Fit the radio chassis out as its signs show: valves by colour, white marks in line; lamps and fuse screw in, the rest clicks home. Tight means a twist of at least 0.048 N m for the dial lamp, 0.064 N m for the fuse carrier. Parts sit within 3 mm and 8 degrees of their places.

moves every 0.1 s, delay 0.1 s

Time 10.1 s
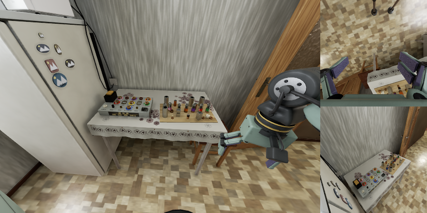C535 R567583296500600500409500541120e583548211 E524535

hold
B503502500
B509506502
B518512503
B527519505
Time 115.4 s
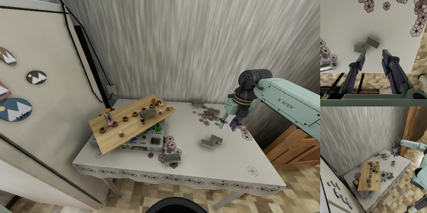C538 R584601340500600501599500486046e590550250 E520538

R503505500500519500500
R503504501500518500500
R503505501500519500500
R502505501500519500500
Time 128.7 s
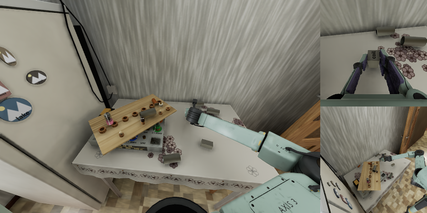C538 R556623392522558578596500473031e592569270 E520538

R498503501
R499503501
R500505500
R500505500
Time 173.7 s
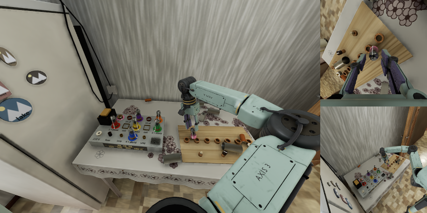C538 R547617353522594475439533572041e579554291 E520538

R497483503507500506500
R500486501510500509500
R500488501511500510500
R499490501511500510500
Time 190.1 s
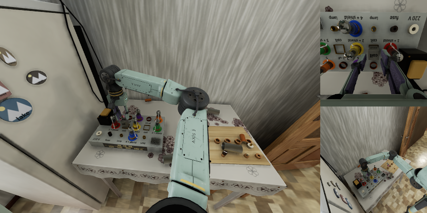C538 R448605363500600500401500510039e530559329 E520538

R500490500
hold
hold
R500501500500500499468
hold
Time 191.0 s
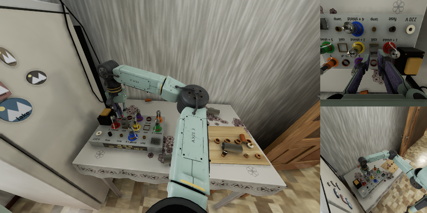C538 R448601363501600500401501510020e529557329 E520538

hold
hold
R499499500
R497495500
R492491501
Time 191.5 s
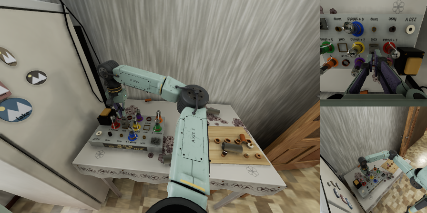C538 R447601363501600500401501510004e529557329 E520538

R484491501
R477495502
R473500503
R473505503
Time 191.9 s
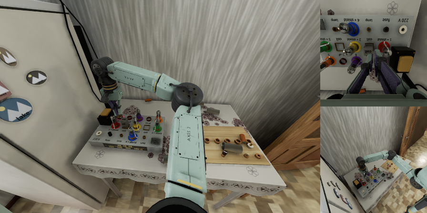C538 R441598364501600500401501510004e522555330 E520538

R479510501
R486513501
R493511501
R498506501
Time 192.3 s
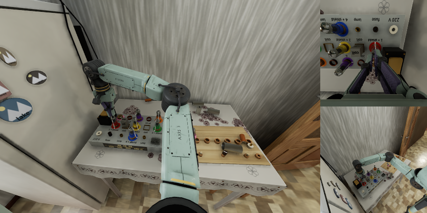C538 R432601365501600499401501510004e514557332 E520538

R500505500
R500506500
R500508500
R500509500
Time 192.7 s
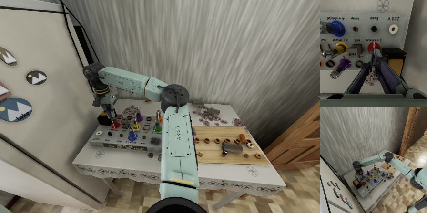C538 R431604365501600500401501510004e513558332 E520538

R501512500500500500497
R501516500
hold
hold
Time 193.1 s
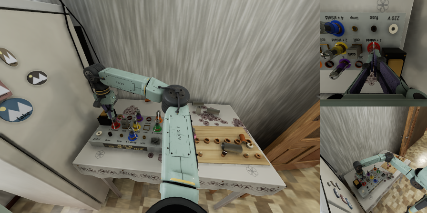C538 R431604366500600501401500511000e514558333 E520538

hold
hold
R500508500
R500501500
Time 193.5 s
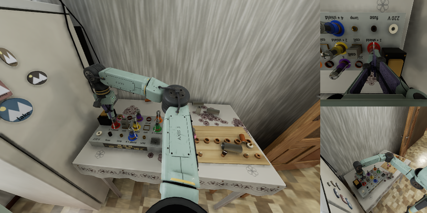C538 R431604366500600501401500511000e514558333 E520538

R501494500
R503488501500500500507
R512484505
R520485509
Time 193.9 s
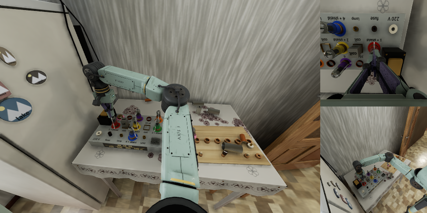C538 R432602365500600500401500511000e514557332 E520538

R516492508
R506498503
hold
R500500500500500500508
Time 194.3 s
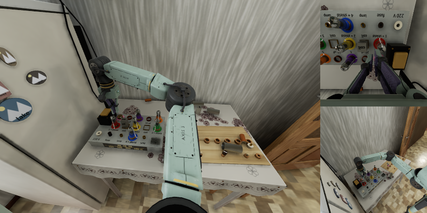C538 R438598368500600500401500511004e518555331 E520538

R503496501
R506492502
R513490506
R521490510
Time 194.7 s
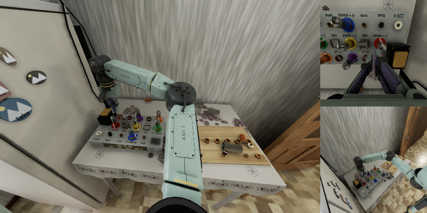C538 R438597368500600500401500511004e519555331 E520538

R527493512
R529497513
R530502513
R530505513
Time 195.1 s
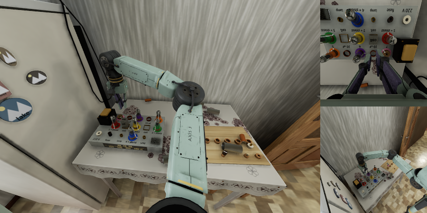C538 R448593372500600500401500511012e526554329 E520538

R529509513
R527512512
R520516509
R513518505
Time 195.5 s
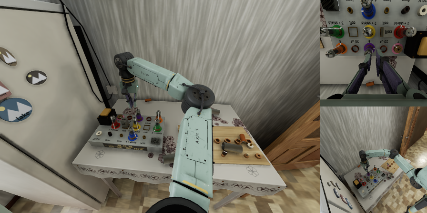C538 R462596379500600500401500511012e534556327 E520538

R506514502
R502507501
R500504500
R499506500
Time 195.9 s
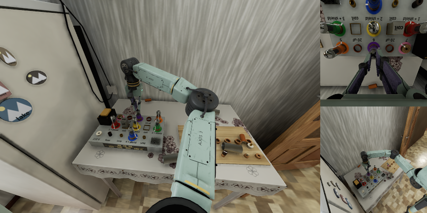C538 R466602380500600500401500511012e537559327 E520538

R500508500
R500509500
R500513500
R500517501
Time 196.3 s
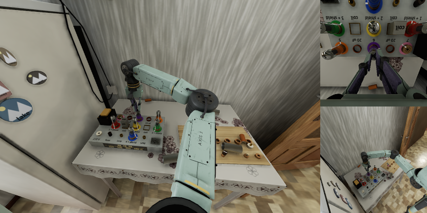C538 R466604380500600500401500511012e537560328 E520538

R500517501
hold
hold
R500509500
R500501500
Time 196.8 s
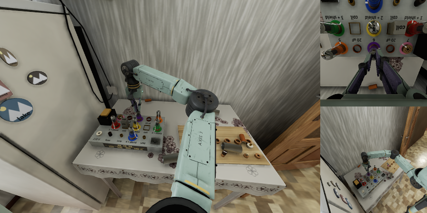C538 R466604381500600501401500511012e537560328 E520538

R500494500
R502488500
R512484499
R523484498
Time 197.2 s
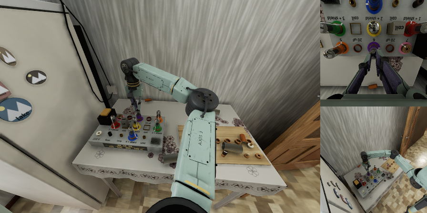C538 R466601380500600500401500511012e537559327 E520538

R531488497
R535493497
R536497497
R537501496
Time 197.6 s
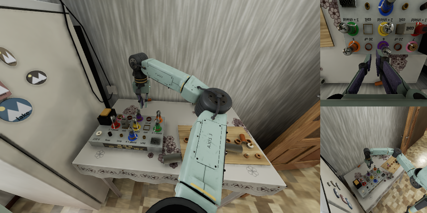C538 R477597379500600500401500511012e546557322 E520538

R537505496
R534508497e524498483
R525512498e518494485
R516513498e512498490
